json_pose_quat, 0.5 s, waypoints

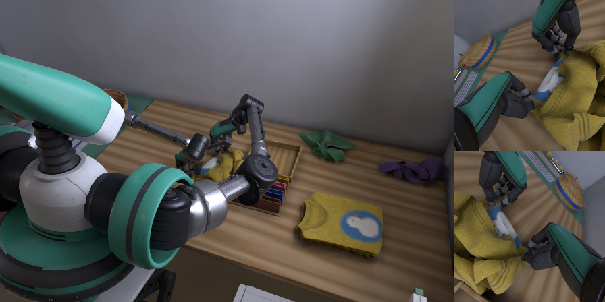R 581 -104 861, 0 0 -100, -20 98 0, 1, tips 17 37 124, 21 55 127, 6 52 127, -13 47 122, -28 49 110. L 445 -64 860, 0 0 -100, -69 -72 0, 0, tips 17 -40 124, 17 -55 126, 7 -52 127, -13 -47 121, -27 -49 109. Base. Camera -298 -504 1680, 70 30 -65, 37 -93 -3
{"right": {"position": [0.581, -0.104, 0.861], "rotation": [0.002, -0.101, 0.995, 0.002], "gripper": 0.001, "thumb": [0.017, 0.037, 0.124], "index": [0.021, 0.055, 0.127], "middle": [0.006, 0.052, 0.127], "ring": [-0.013, 0.047, 0.122], "little": [-0.028, 0.049, 0.110]}, "left": {"position": [0.445, -0.064, 0.860], "rotation": [0.001, 0.928, -0.372, 0.000], "gripper": 0.000, "thumb": [0.017, -0.040, 0.124], "index": [0.017, -0.055, 0.126], "middle": [0.007, -0.052, 0.127], "ring": [-0.013, -0.047, 0.121], "little": [-0.027, -0.049, 0.109]}, "base": [0.000, 0.000, 0.000]}

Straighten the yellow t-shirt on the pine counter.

{"right": {"position": [0.581, -0.091, 0.877], "rotation": [-0.003, -0.084, 0.996, -0.002], "gripper": 0.000, "thumb": [0.019, 0.072, 0.107], "index": [0.019, 0.030, 0.116], "middle": [0.005, 0.038, 0.120]}, "left": {"position": [0.446, -0.048, 0.877], "rotation": [-0.002, 0.924, -0.383, -0.009], "thumb": [0.020, -0.073, 0.107], "index": [0.020, -0.036, 0.117], "middle": [0.005, -0.040, 0.120]}}
